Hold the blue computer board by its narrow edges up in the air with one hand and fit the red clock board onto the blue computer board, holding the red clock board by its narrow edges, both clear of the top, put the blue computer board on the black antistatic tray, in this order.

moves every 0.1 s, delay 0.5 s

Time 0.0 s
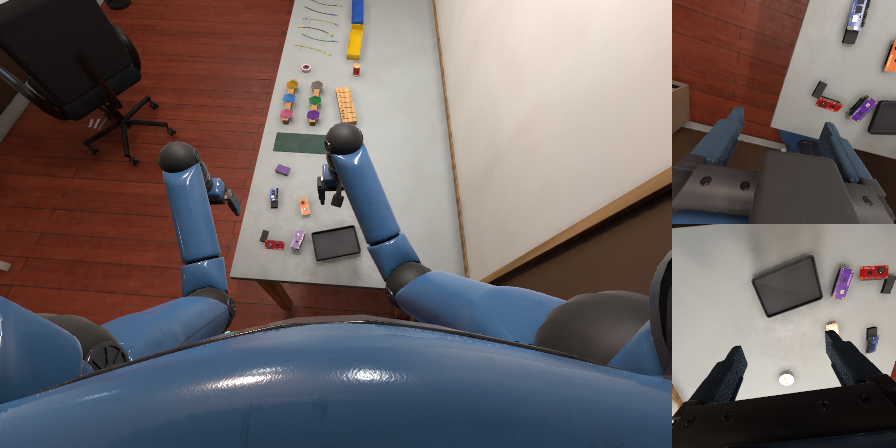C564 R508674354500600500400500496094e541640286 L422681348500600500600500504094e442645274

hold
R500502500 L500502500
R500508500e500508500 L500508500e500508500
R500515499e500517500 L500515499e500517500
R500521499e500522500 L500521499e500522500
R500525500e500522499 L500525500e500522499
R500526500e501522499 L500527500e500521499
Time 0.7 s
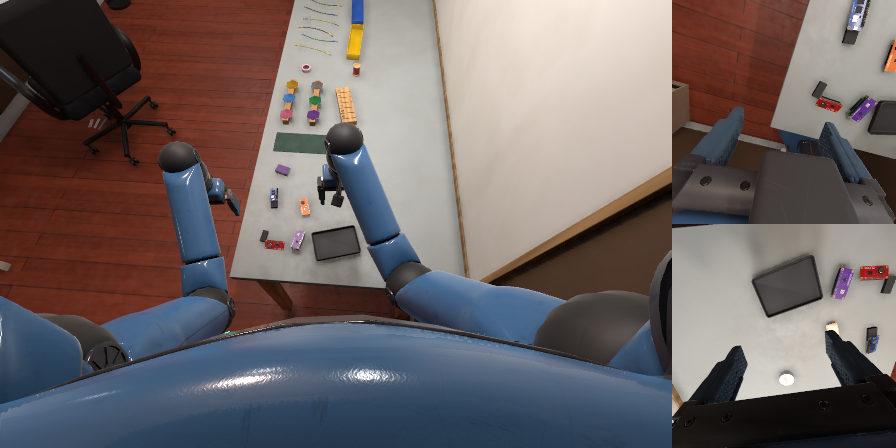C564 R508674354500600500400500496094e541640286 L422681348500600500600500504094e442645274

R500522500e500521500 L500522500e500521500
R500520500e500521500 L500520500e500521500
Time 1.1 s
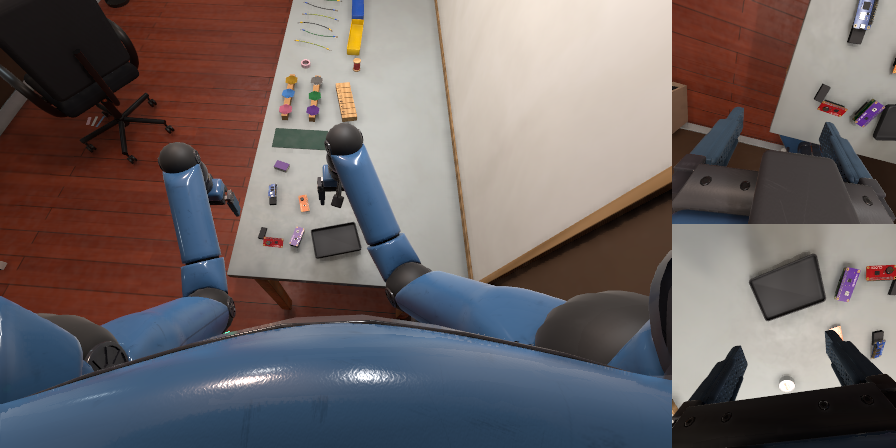C564 R508674354500600500400500496094e541639286 L422682348500600500600500504094e442643274

R500521500e500521500 L500520500e500521500
R500518500e500520500 L500518500e500520501
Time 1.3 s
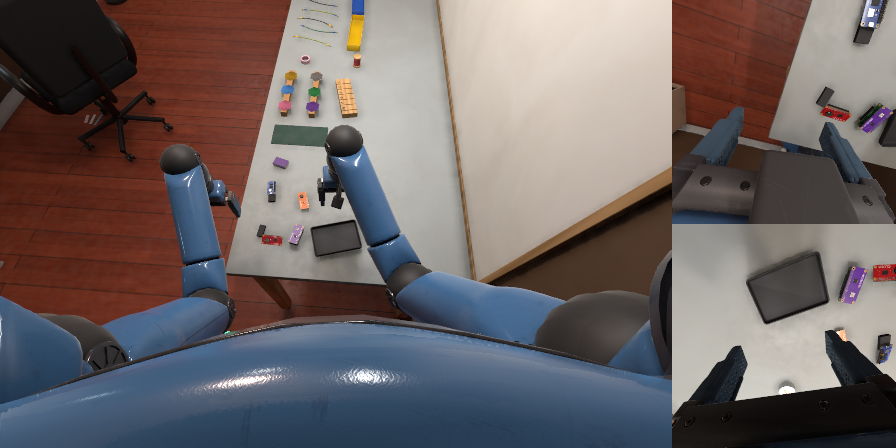C564 R508675354500600500400500496094e541641285 L422683348500600500600500504094e443645273

R500512500e499519502 L501513500e500519502
R500505500e499511501 Le500511501
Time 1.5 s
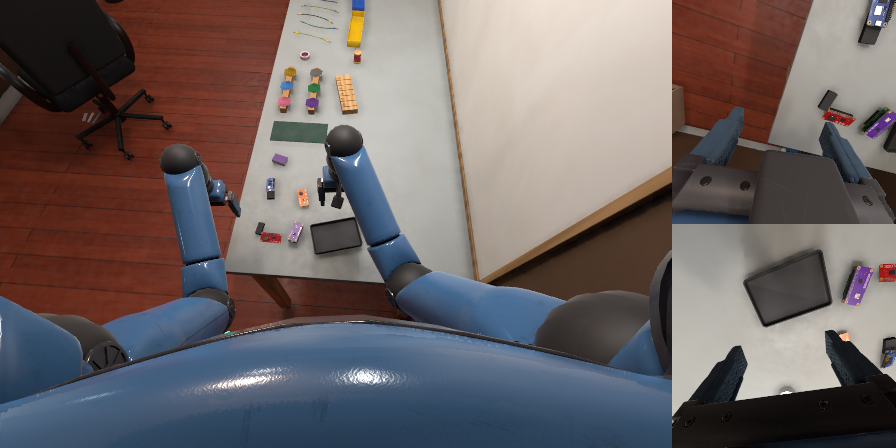C564 R508675354500600500400500496094e541640285 L422683348500600500600500504094e442644273

hold
hold
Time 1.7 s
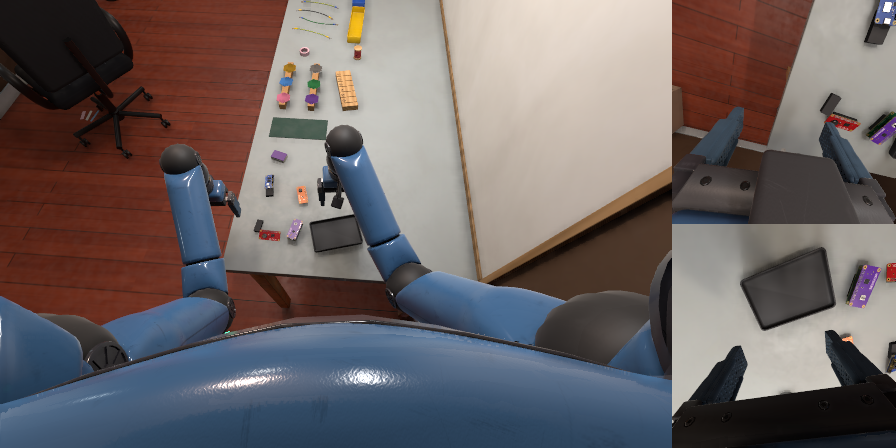C564 R508675354500600500400500496094e541641285 L422683348500600500600500504094e443645273

R500501499 L500501499
hold
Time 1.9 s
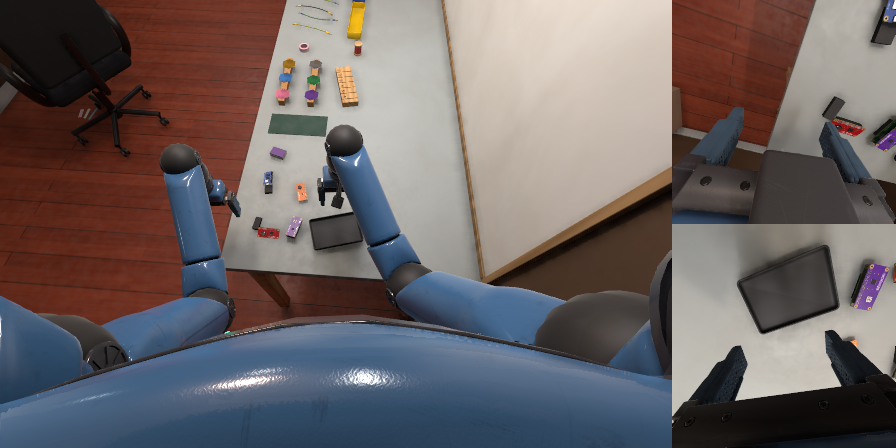C564 R508675354500600500400500496094e541641285 L422683348500600500600500504094e443645273

L500500501500501500500
L504499509500509502500
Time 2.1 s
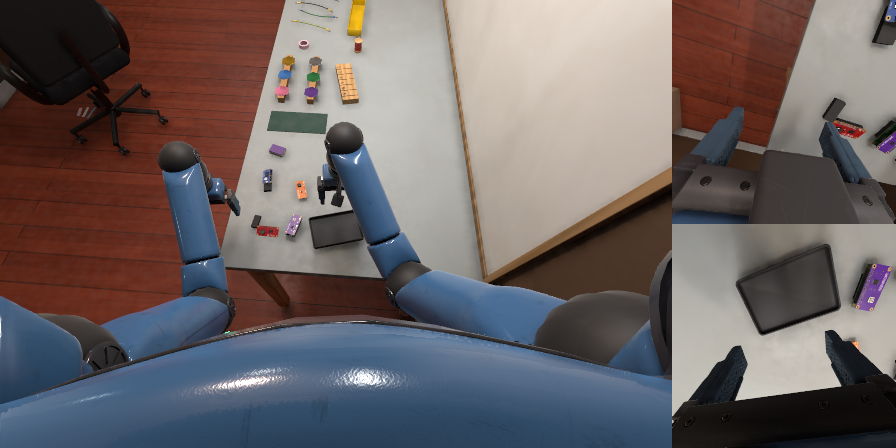C564 R508673354500600500400500496094e541640286 L422681348500600500600500504094e443645273

L509497519499520504500
L514496529498530507500
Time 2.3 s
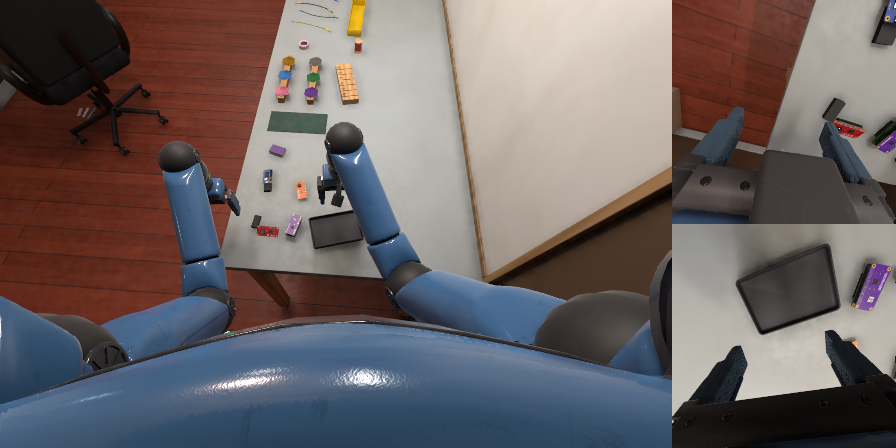C564 R508674354500600500400500496094e541640286 L422681348500600500600500504094e442645274

L517496536498537508500
L519496539496541508500
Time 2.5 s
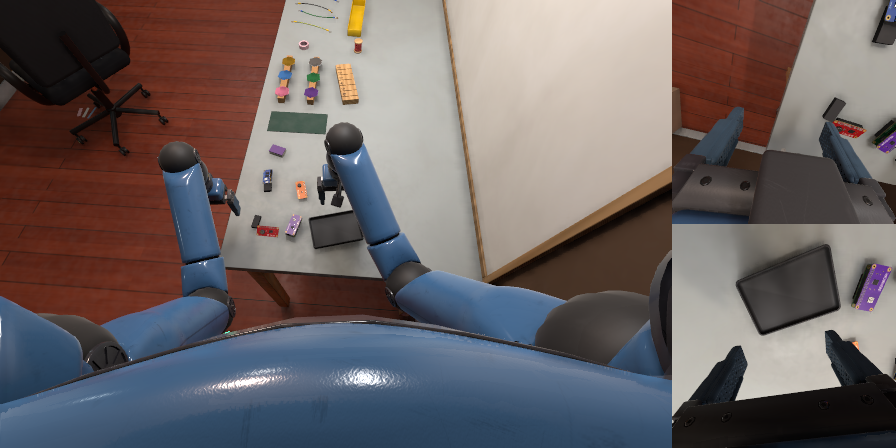C564 R508674354500600500400500496094e541640286 L422681348500600500600500504094e442645274

L519497539495541509500
L519499539494540509500
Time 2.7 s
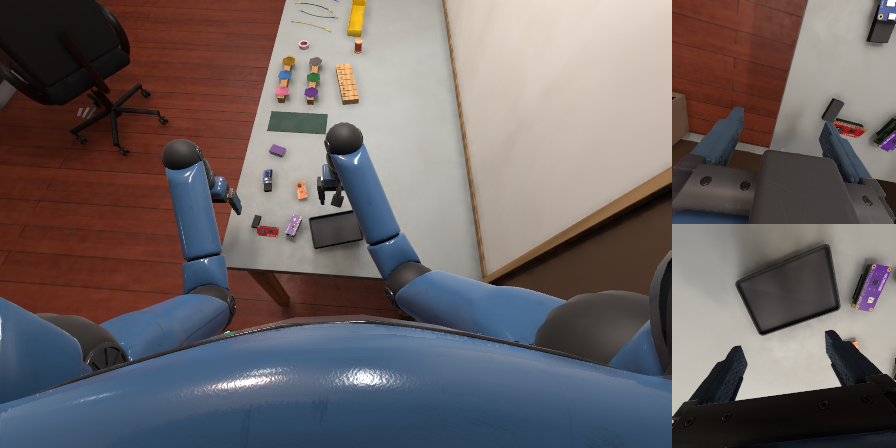C564 R508674354500600500400500496094e541640286 L424681351498600500600502494094e443644275

L518501539492540509500
L518504538491540508500
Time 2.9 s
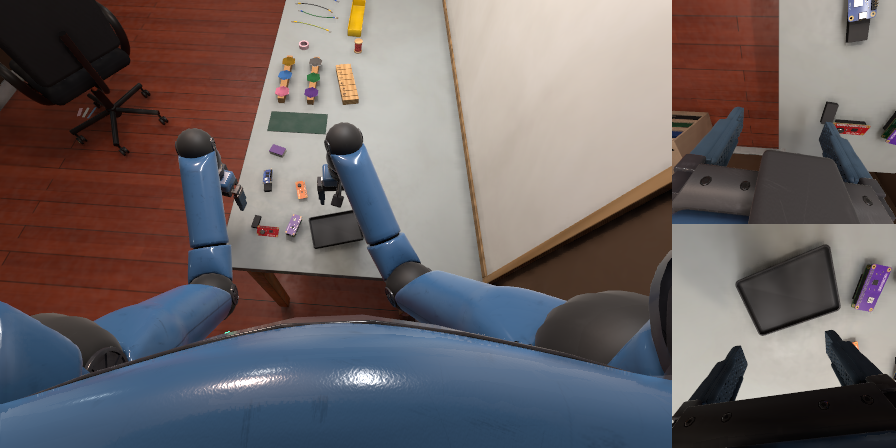C564 R508674354500600500400500496094e541640286 L427680358492600499595507469094e444642280

L517509536490539508500
L512514526491532507500
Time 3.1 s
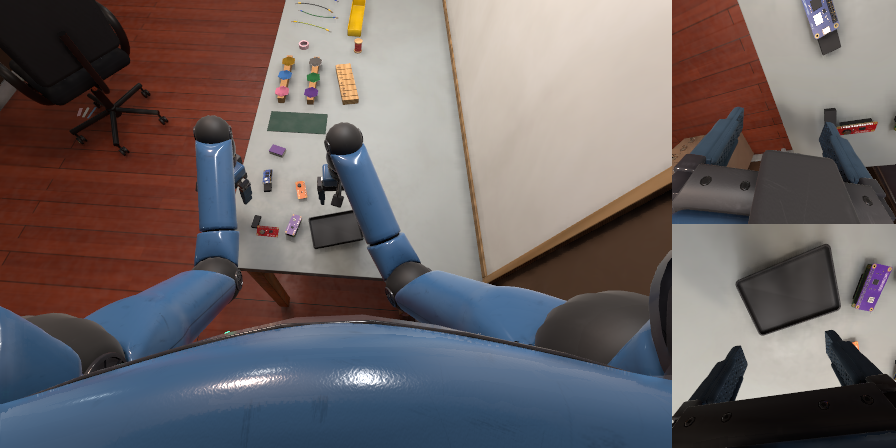C564 R508674354500600500400500496094e541640286 L431679366486599499580511441094e446639287

L507515515494523505500
L503510506497512503500
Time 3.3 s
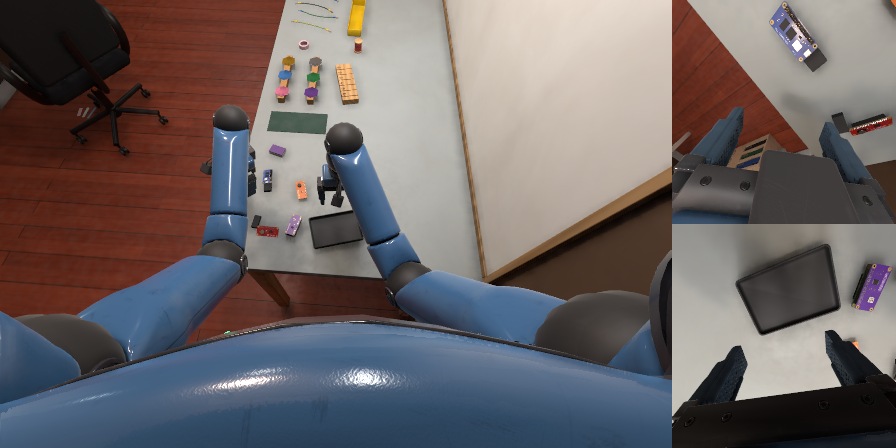C564 R508674354500600500400500496094e541640286 L435679375479598499558512419094e448635295

L501503501499504501500
hold
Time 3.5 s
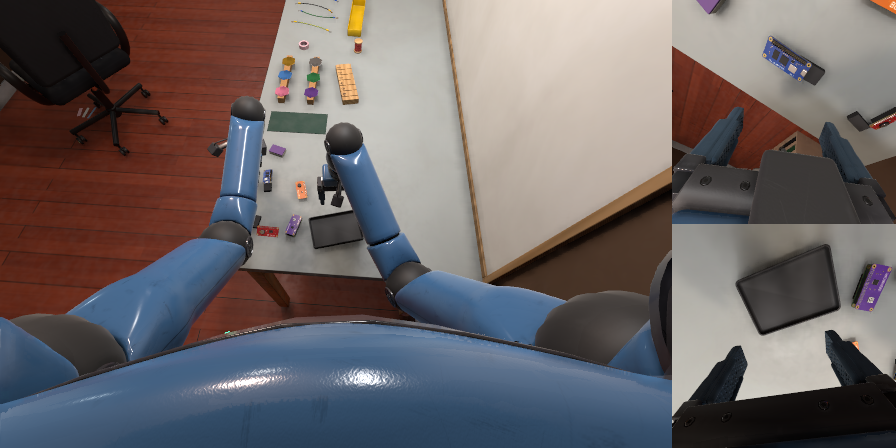C564 R508674354500600500400500496094e541640286 L439681383472596499530507405094e451630302

hold
L501510500501500498482
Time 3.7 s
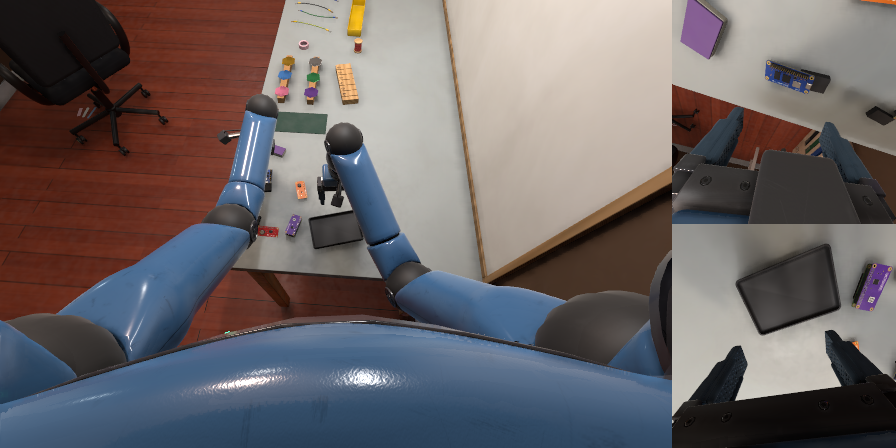C564 R508674354500600500400500496094e541640285 L441684388467594499508501400094e454624308

L503520500
L502522500500500498500
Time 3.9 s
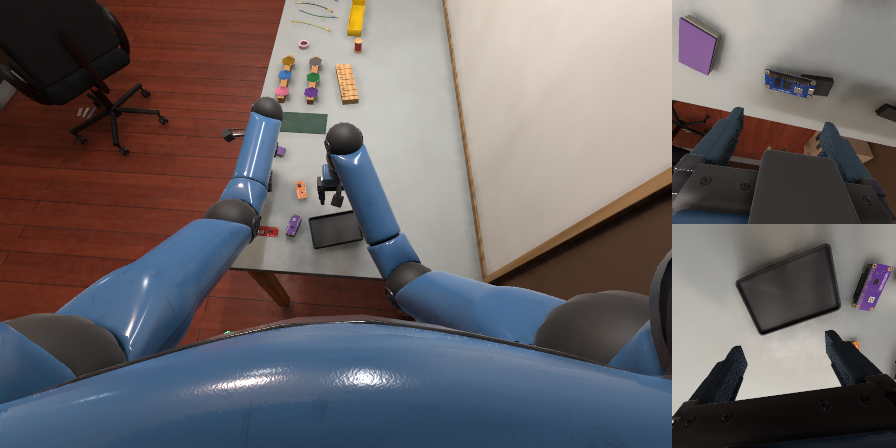C564 R508674354500600500400500496094e541640286 L442686389465594499501500400094e455622310

L501518501500500498500
L499513500500500498500
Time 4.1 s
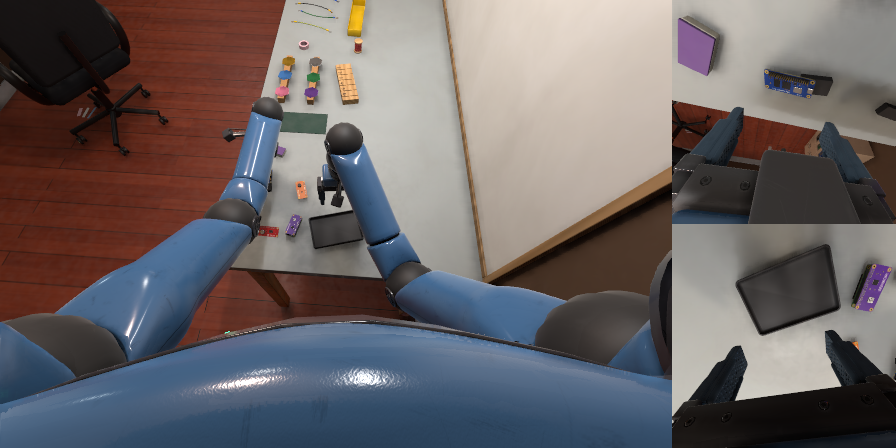C564 R508674354500600500400500496094e541640286 L442686389465594499500499400094e456622310

L498509500
L498507500
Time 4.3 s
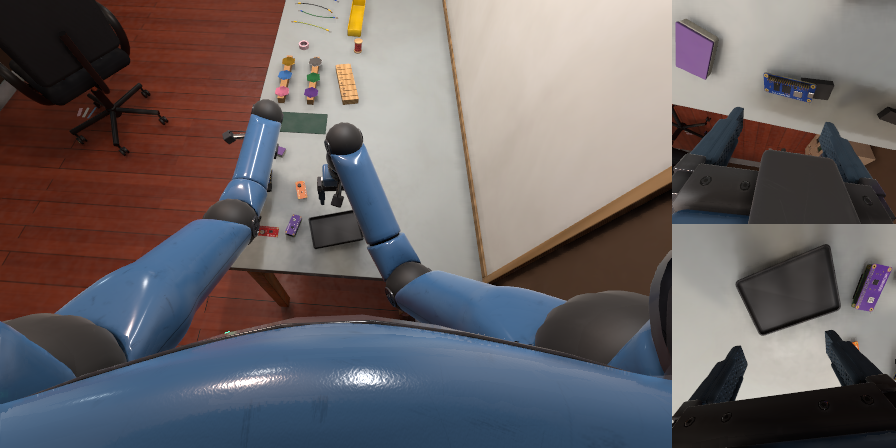C564 R508674354500600500400500496094e541640286 L442689389467594500500500400094e455622310

L499504499
L500502500
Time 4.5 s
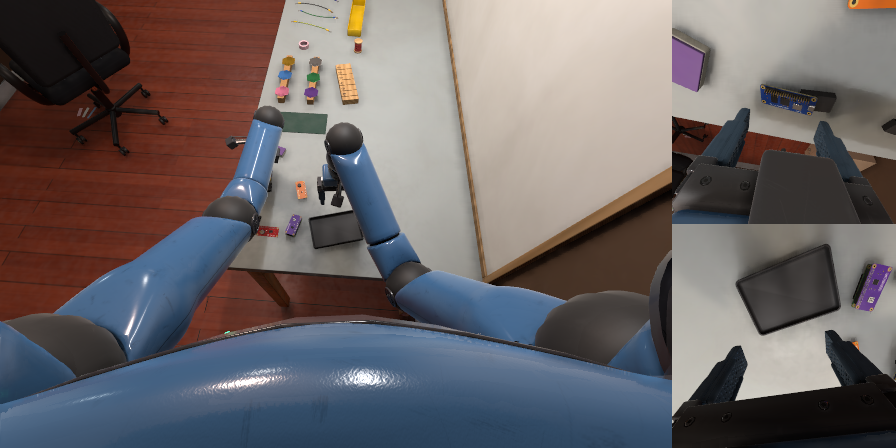C564 R508674354500600500400500496094e541640286 L442694389468595500500500400076e455621311

hold
hold
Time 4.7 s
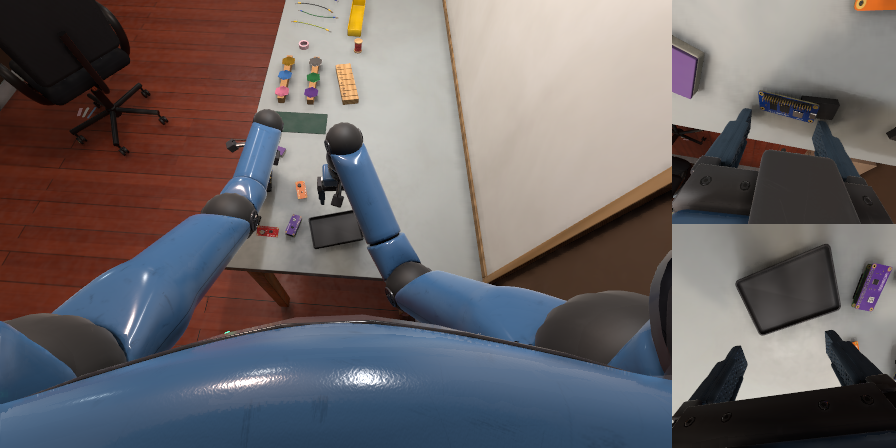C564 R508674354500600500400500496094e541640286 L442696389469595500500500400076e455620312

hold
hold
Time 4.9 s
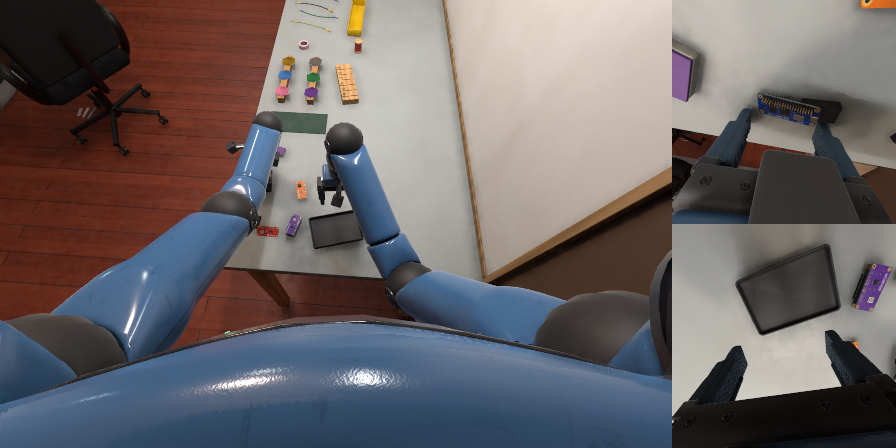C564 R508674354500600500400500496094e541640286 L442698389469595500500500400076e455620313

L500500499500500500474
hold
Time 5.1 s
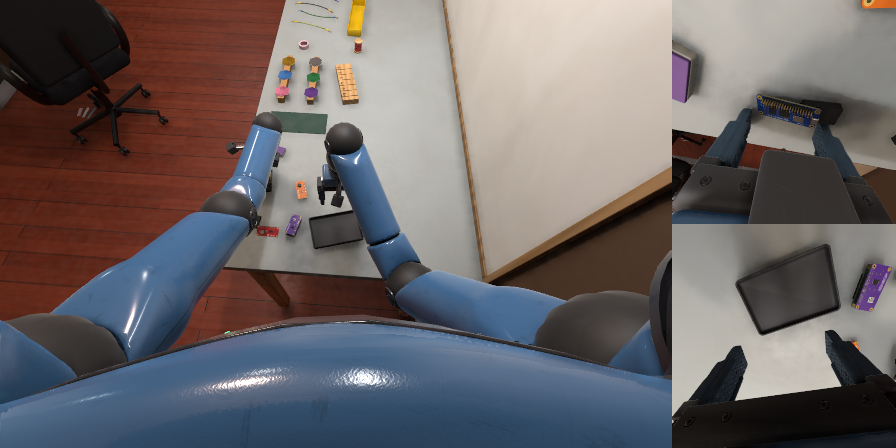C564 R508674354500600500400500496094e541640286 L442698389469595500500500400076e455619313

hold
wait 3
L500499500
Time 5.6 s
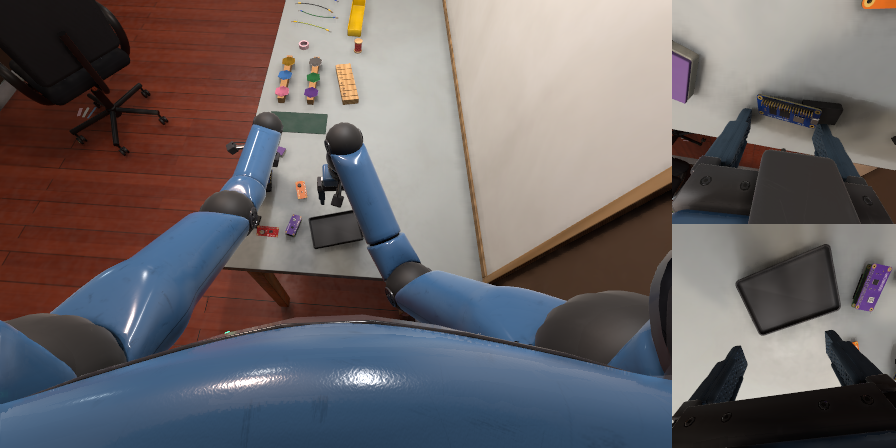C564 R508674354500600500400500496094e541640286 L442698389469595500500500400076e455619313

L500496500
L500492500
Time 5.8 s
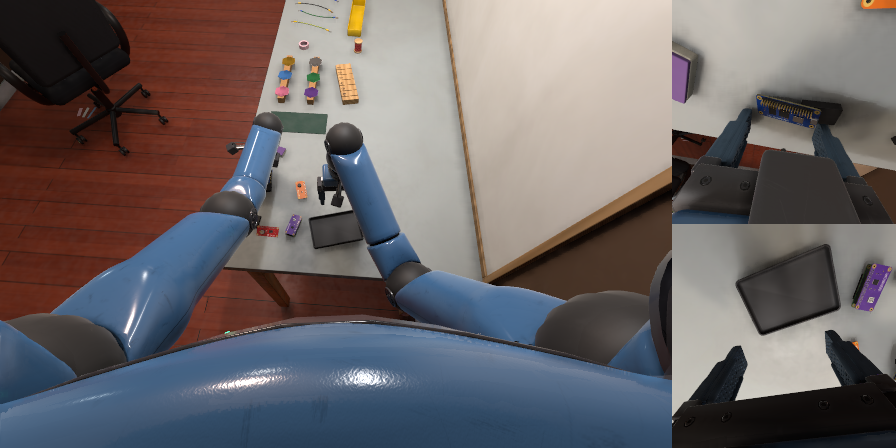C564 R508674354500600500400500496094e541640286 L442698389469595500500500400069e455620313

L500488500
L500486500
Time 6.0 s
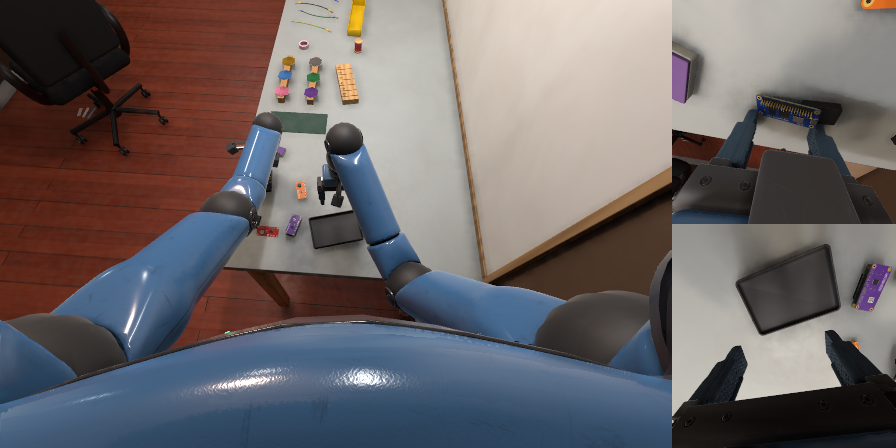C564 R508674354500600500400500496094e541640286 L442698389469595500500500400062e455619313

L500490500
hold
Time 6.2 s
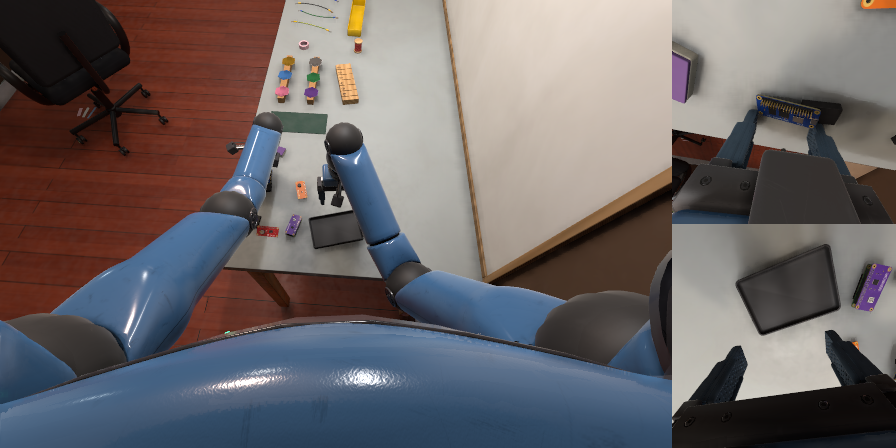C564 R508674354500600500400500496094e541640286 L442698389469595500500500400062e455620313

hold
hold
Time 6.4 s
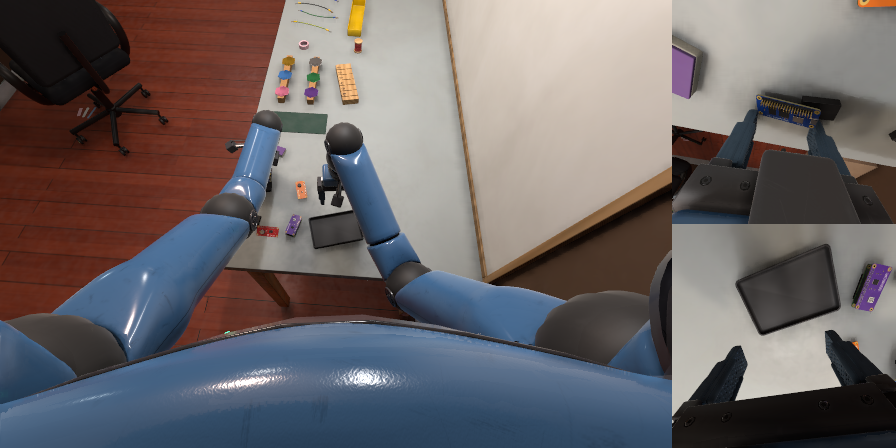C564 R508674354500600500400500496094e541640286 L442696389469595500500500400062e455620312

R494498497498509506483 L505491491501499499500
R487496494495518512500 L509483480503498499500
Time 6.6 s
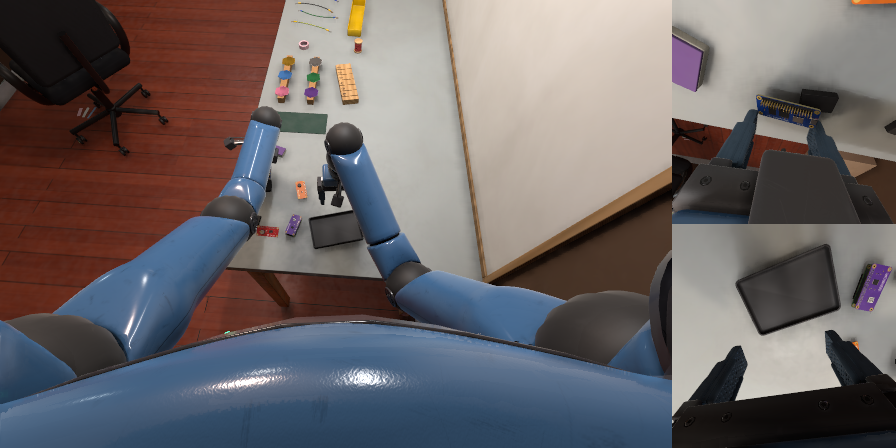C564 R508674354500600500400500496094e541640286 L442693389469595500500500400062e454621311

R483496491491525516500 L514483468505496497500
R480496490488529519500 L518484461506494496500
R477497490485531520500 L521486456507493495500
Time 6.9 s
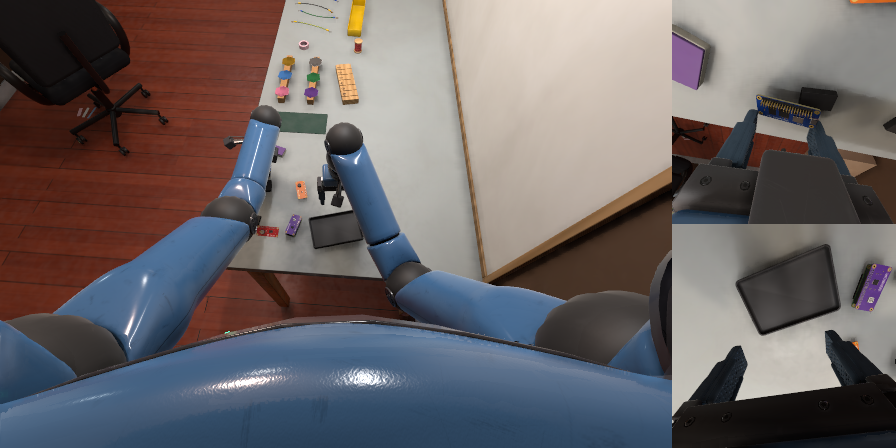C564 R508674354500600500400500496094e541640286 L442693389469595500500500400062e454621311

R475497491481531520500 L522487454507493495500
R475499491478530520500 L523488454507493494500
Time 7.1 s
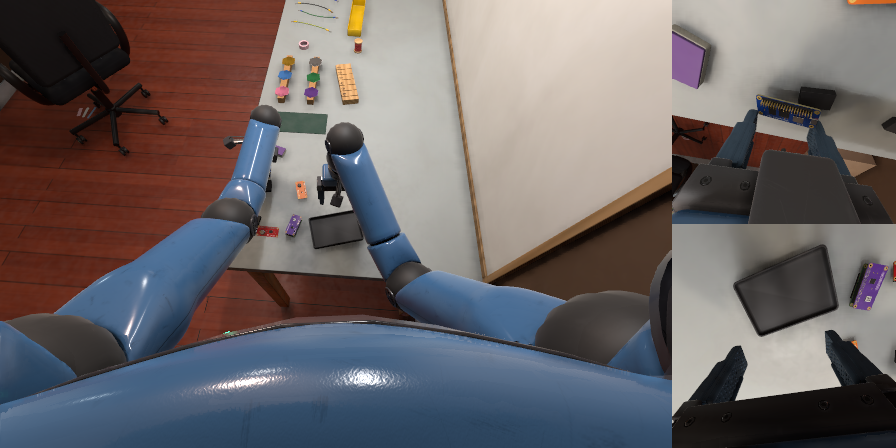C564 R507674354496600499400496501094e541641285 L443691388470595500501501400062e455624309

R476500491475529519500 L524489454506493494500
R477501491472528518500 L525490453506493494500
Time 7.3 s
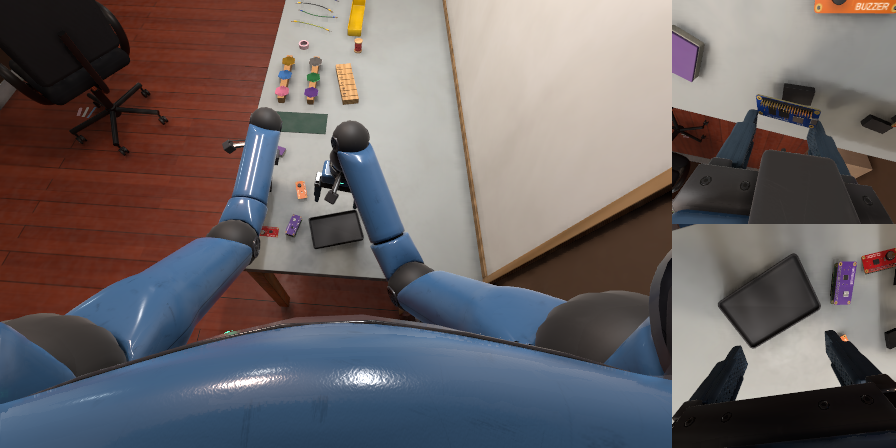C564 R504673352488599496402488514094e543641285 L445688384471596502502503400062e455631300

R477502492471525517500 L525490454506493494500
R479504493476519513500 L522491463505495495500
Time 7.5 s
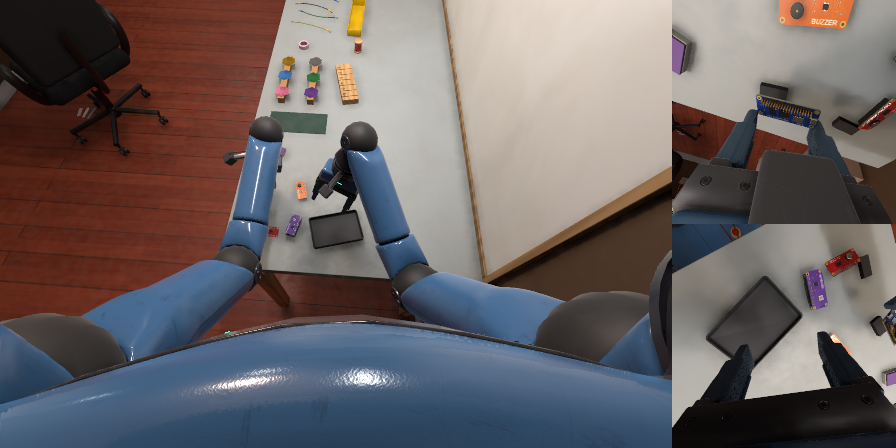C564 R498672350468594489414475544077e544641285 L450684373475597508509510401062e455638289

R482506494483512509500 L519493474503497496500
R489505496491506505500 L512496486
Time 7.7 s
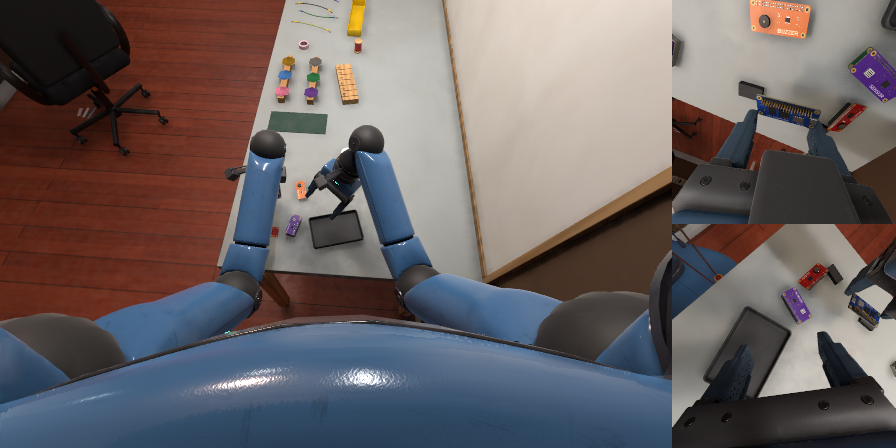C564 R492672348451586484430473566077e546642284 L455681363479597512515516402062e455643279

R496502499
hold
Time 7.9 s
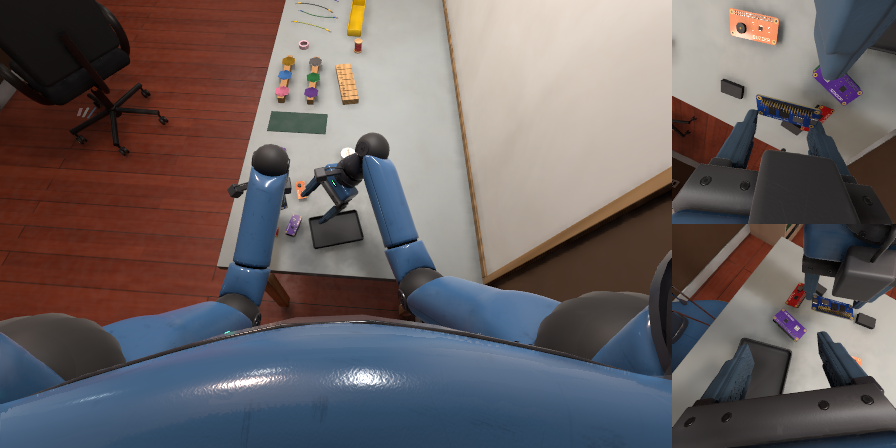C564 R487672346436574479450481584077e548643283 L461679352482597516520520404062e455646269

hold
R494504498
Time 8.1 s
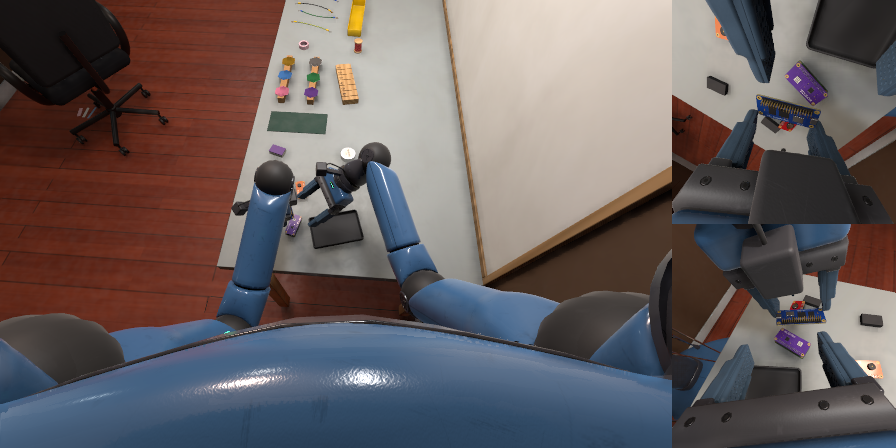C564 R482673344426563476465494593077e548643282 L466676344485597520525523406062e454648261

R488507496501499500500
R489506496
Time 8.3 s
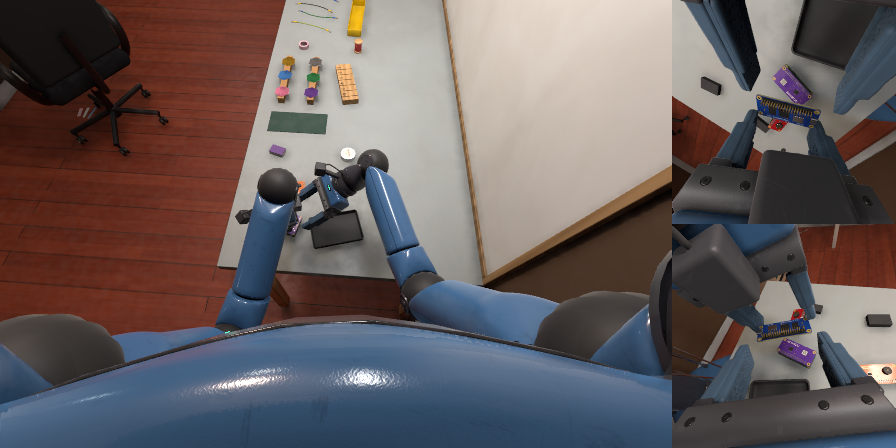C564 R480674343422557475470500595077e548643282 L469675341486597521527524407062e454648258

R493504498
R497503499
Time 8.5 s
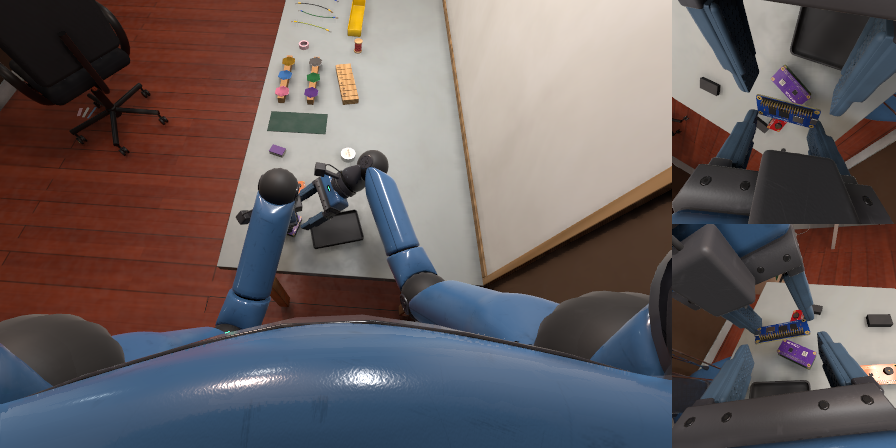C564 R480674343422557475470500595077e549643281 L469676340487597520527523406062e454648258

hold
hold
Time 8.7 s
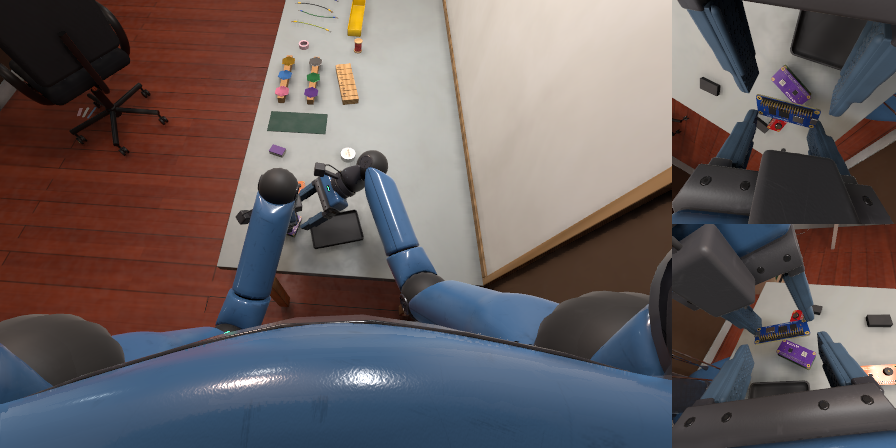C564 R479675343422557475470500595077e548643281 L469676340487597520527523406062e454648258

R500500500500500500473
hold
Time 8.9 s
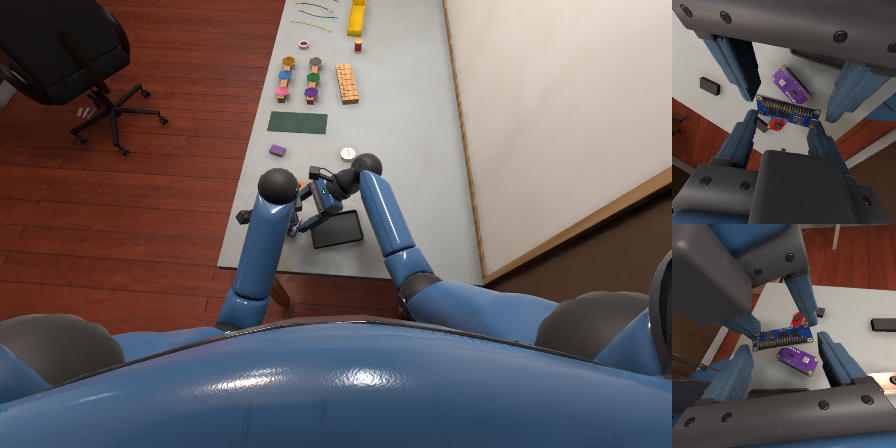C564 R476676342422557475469499595077e547643281 L469676340487597520527523406062e454648258

R500499500
hold
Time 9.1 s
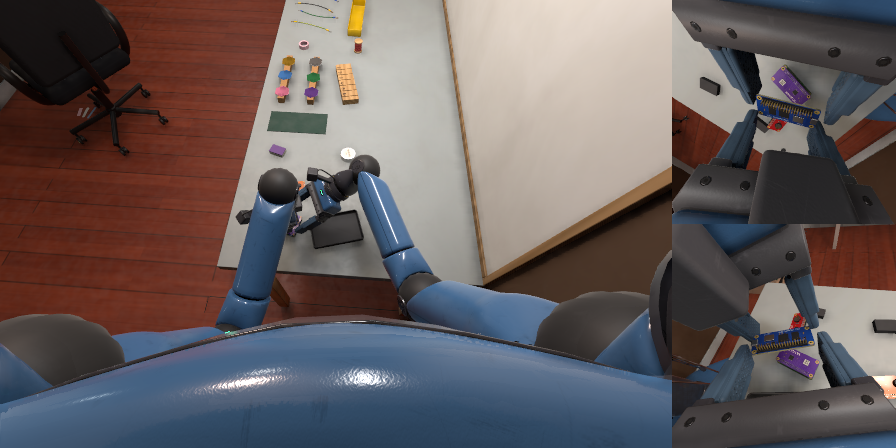C564 R475677342422557475469499595077e547643281 L469676340487597520527523406062e454648258

hold
hold
hold
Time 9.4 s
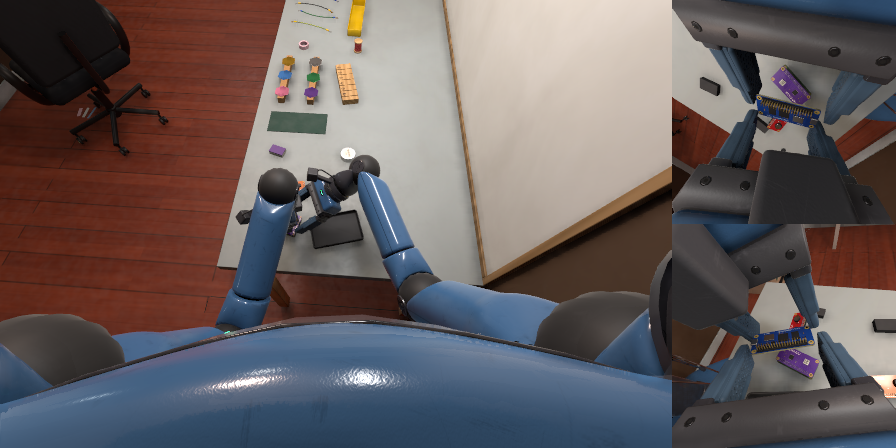C564 R475677342422557475469499595077e547643281 L469676340487597520527523406062e454648258

hold
L500500500500500500515
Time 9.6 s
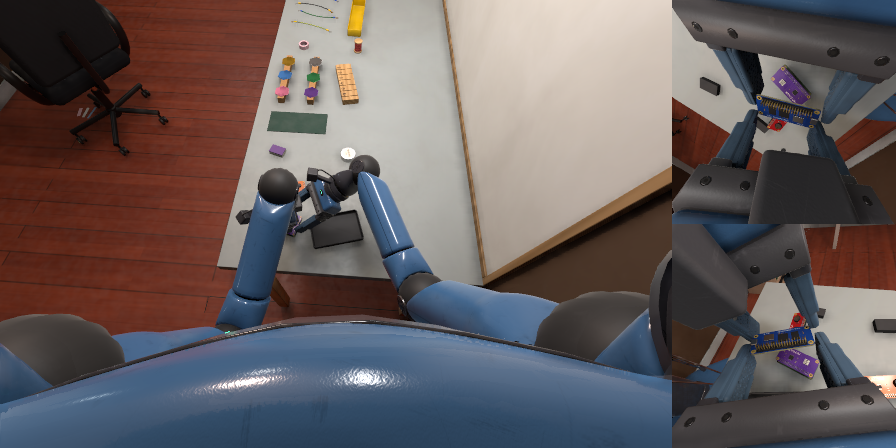C564 R475677342422557475469500595072e547643281 L469676340487597520527523406062e454648258

hold
hold
hold
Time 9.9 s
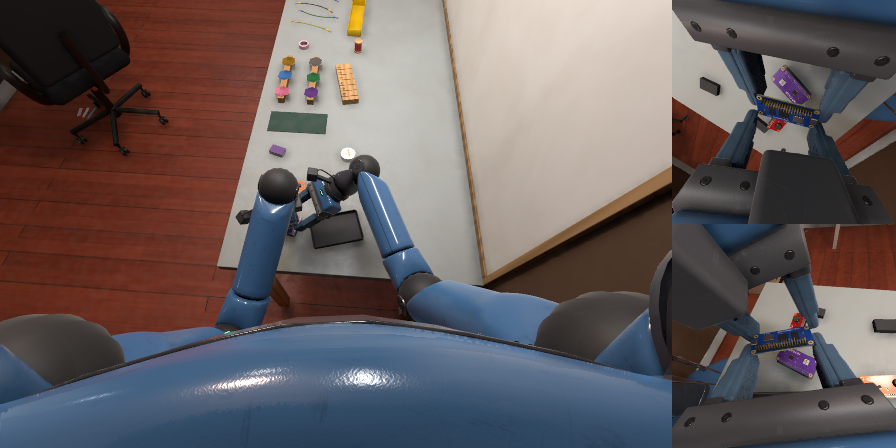C564 R475677342422557475469499595064e547643281 L469676340487597520527523406062e454648258

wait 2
L494499498501497499500
L484498495504493497500
L476500494509484493500
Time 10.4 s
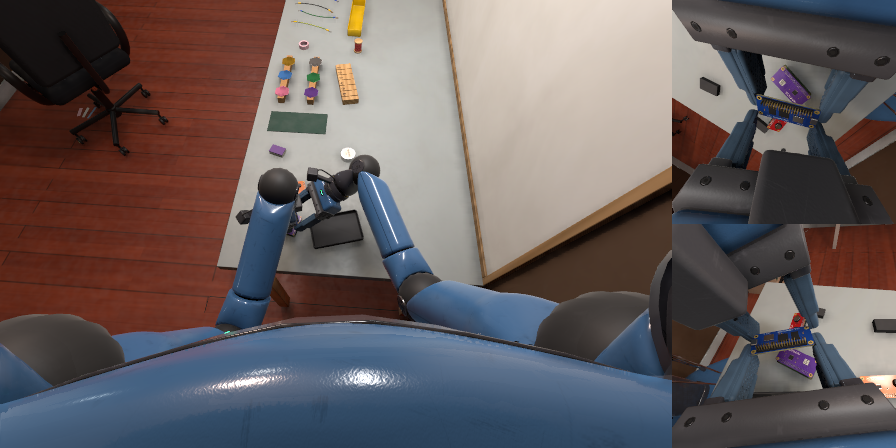C564 R475677342422557475469500595064e547643281 L469676340487597520527523406062e454648258

L474502496516472486500
L477506497519466481500
